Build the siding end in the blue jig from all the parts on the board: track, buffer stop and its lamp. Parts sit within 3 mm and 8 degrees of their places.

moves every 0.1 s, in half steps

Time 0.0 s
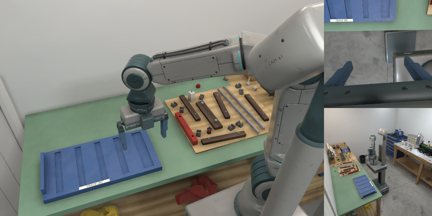C540 R488648383500600501592500540110e573572365

R500500500500500500460
R506506513500500500460
R515516534500500500460
R526528561500502500466
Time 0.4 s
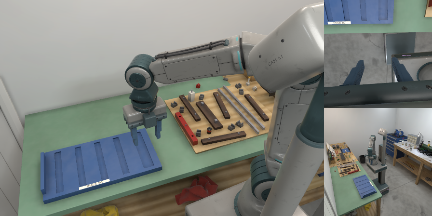C540 R490650388500600501592500540044e574572365

R533538582
R537542593
R539542595500502500500
R539542593
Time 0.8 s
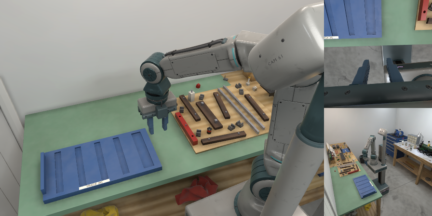C540 R497658405500600501592500539036e573572367

R537544593500502500500
R537544595
R539544595500502500500
R539542593
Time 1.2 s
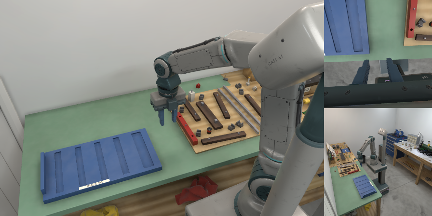C540 R506668426500600500593500538036e567573373

R537542593502502502500
R537542595
R539542595500502500500
R537544595500502500500
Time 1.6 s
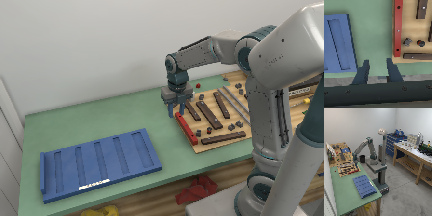C540 R516678449500600500593500536036e559576382

R537544595
R537542593502502500500
R539542593
R539544595500502502500
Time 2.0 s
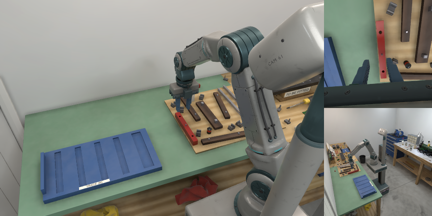C540 R525688470500600500594500535036e551582397

R539544595500502502500
R537546593502502500500
R537548591502502500500
R530546576
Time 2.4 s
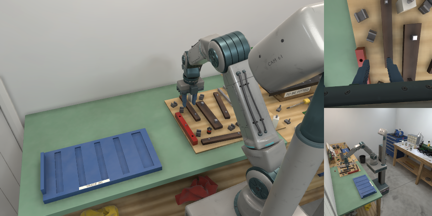C540 R533699490500600500594500534036e549592414

R523540555
R513526530
R504510512
hold
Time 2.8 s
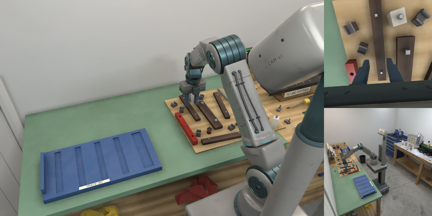C540 R535703496500600500594500534036e548598421

hold
R502502500
R507518495
R513534492502498500500
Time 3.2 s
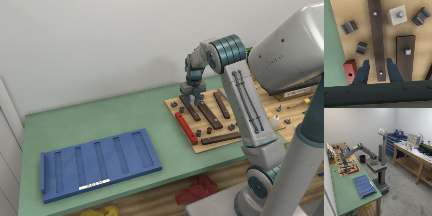C540 R536706495500600501594500534036e548598422

R511538492
R504532497
R500522500
R498512500
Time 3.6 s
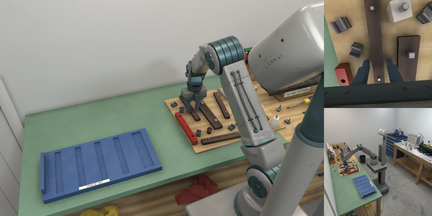C540 R537712495500600501594500535036e548600424

hold
R500502500
R500500500500500498464
Re491502497
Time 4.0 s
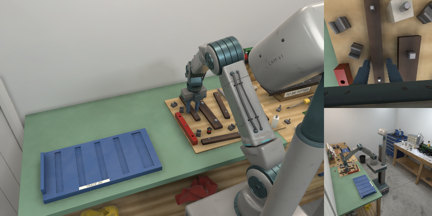C540 R537712495501600501594499535023e548600424

R500500500
hold
hold
hold
R502476500
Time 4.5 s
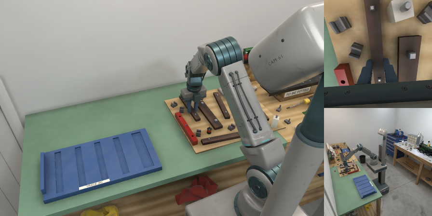C540 R537712495501600501594499535023e547601424

R497450496
R472442476
R444452454
R426470439498500500500
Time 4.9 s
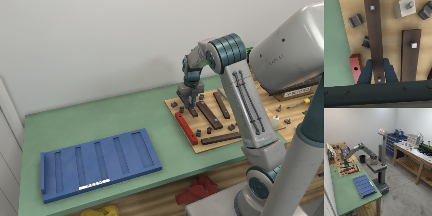C540 R533703491501600501594499535023e547595416

R421484433
R418492432
R416494430
R416498430
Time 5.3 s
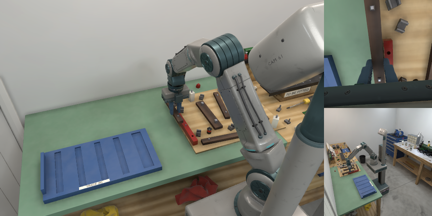C540 R513699475500600501594499535023e541591407

R416500432e465496459
R416498432
R416500430
R418500432
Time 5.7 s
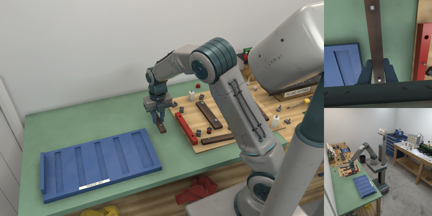C540 R494699460500600501594500535023e534591398

R418500432
R416498432
R416498432
R416500432
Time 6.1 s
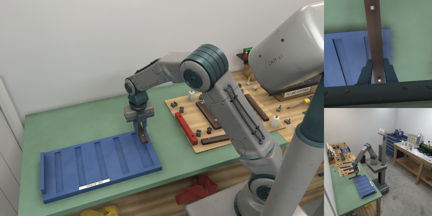C540 R478699447500600501594500535023e527592391

R416500432
R416500432
R418500432
R418500432
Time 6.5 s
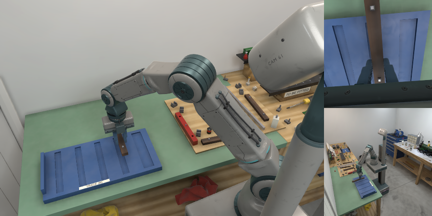C540 R457699430500600501594500535023e520596385

R416500432e456532466
R416504432
R416506430
R418510432
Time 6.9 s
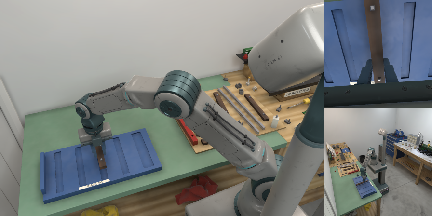C540 R439700415500600501594500535023e510604378

R423516437498500500500
R440524451
R461526468
R481516485
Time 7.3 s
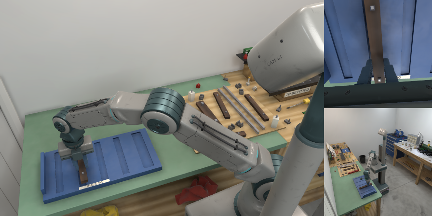C540 R425705404500600500594500535023e502613374

R495504497
hold
hold
hold
hold
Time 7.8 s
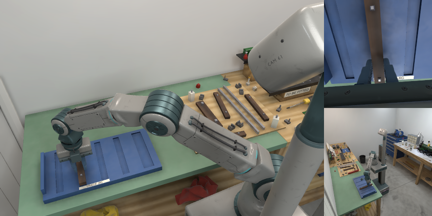C540 R425706403500600500594500535023e502614374

R495510509502502500500
R490520516504502499500
R492522513
R497516507
